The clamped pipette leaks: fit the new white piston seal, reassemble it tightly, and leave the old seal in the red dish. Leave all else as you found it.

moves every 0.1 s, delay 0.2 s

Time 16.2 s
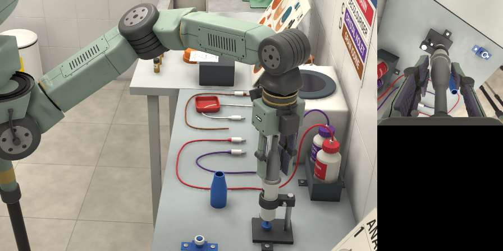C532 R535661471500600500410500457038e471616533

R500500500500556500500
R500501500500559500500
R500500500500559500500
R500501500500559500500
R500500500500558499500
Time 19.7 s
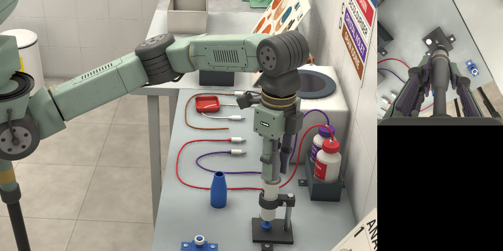C532 R535662471500600500437500422028e478633534

R500500501500496500500
R500499501500477500500
R500499501500455501500
R500499501500443501500
R500499501500442500500
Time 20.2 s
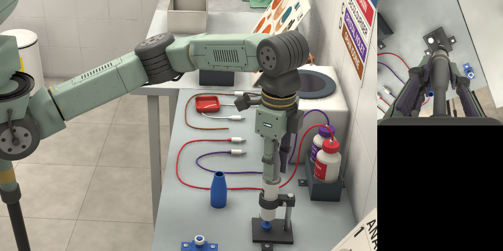C532 R535662471500600500455500411028e478632534

R500499501500440500500e496489500
R500499501500441500500
R500499501500441500500
R500499500500441500500
R500499500500441500500
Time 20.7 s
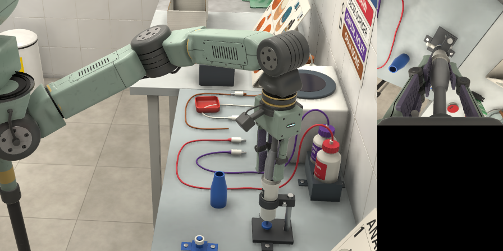C532 R535662471500600500554500416028e476628534

R500498500499440500500
R500498500499442500500
R500498500500443500500
R500498500500441500500
R500498500500441500500
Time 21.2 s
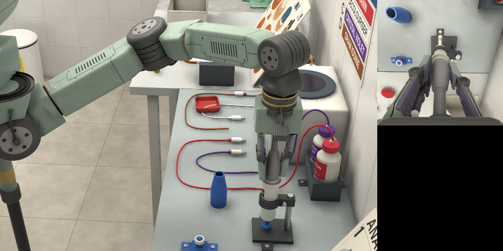C532 R535662471500600500599500514028e474622534

R500498500500442500500e497495500
R500498500500441500500
R500498500500442500500e500500500
R500498500500442499500e501502501
R500498500500442500500
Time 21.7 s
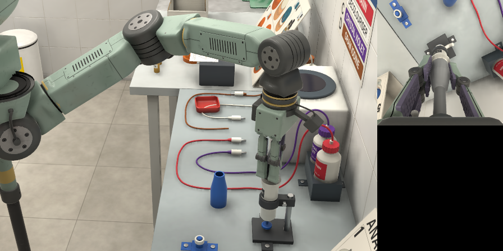C532 R535662471500600500546500589028e473619534

R500497500500440500500e500500499
R500497500500442499500
R500497500500441499500e499498499
R501497500500441500500e500501500
R501497500500441500500
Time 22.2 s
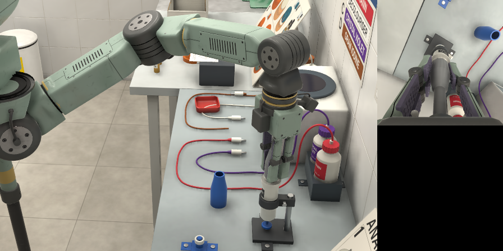C532 R535662471500600500439500579028e473619534

R501497500500441500500e499499500
R500497500500441500500e500500500
R500497500500441500500
R500497500500446500500
R501497501500464500500
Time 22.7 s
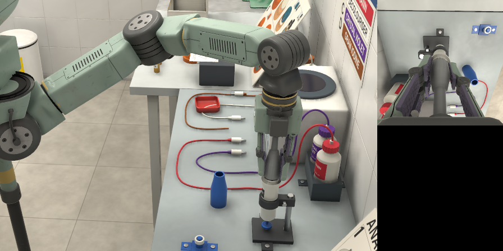C532 R535662471500600500400500498028e473620534

R500497501500485500500
hold
hold
R500497500500500500510
hold
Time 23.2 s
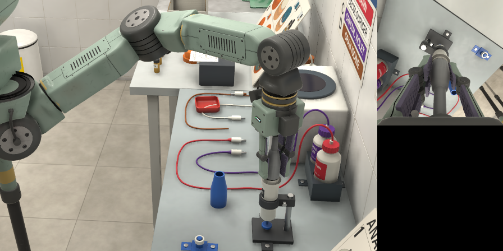C532 R535662471500600500410500456028e471617533

hold
hold
R500501500500504500500
R500500501500524500500
R500500501500545500500
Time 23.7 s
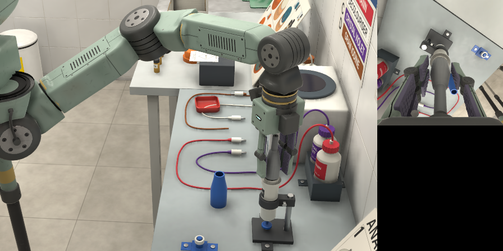C532 R535661471500600500410500457038e471617533

R500501500501555500500
R500501499500557500500
R500500500500558500500
R501500501500559500500
R500500500500558500500e506513500
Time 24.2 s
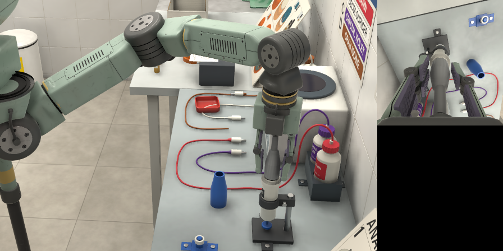C532 R535661471500600500407500538038e473621534

R500501499500559499500
R500501500500558499500
R500500500500558500500
R500500500501558500500
R500500500501559500500
